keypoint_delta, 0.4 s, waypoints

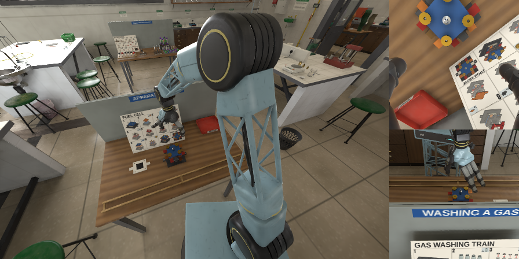R -148 617 577, 0 100 1, -91 0 41, 129, tips 0 -78 176, 30 123 158, 0 74 178, -30 123 158. Camera 1643, 0 73 69, 100 0 0

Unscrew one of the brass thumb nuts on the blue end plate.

R458505419448500468554500529t500511500i500502499m500482499r500502499
